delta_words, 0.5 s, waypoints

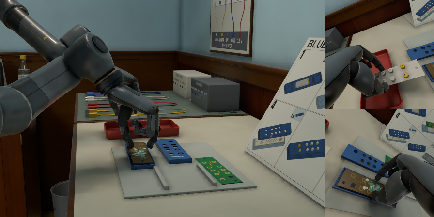R -50 236 832, 0 100 0, 100 0 -3, 14, tips 17 25 123, 25 68 125, 6 44 75, -13 40 66. L -100 200 1034, 11 96 -27, -92 0 -38, 15, tips 17 -24 124, 25 -69 125, 6 -44 67, -13 -41 60. Camera 275, 0 19 98, 100 0 0

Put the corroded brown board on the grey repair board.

R left 1 down 10 near 1 tipaway 0 open 1t500501500i500500500m500500500r500500500 L right 0 close 14t501495499i499505499m500500500r500500500
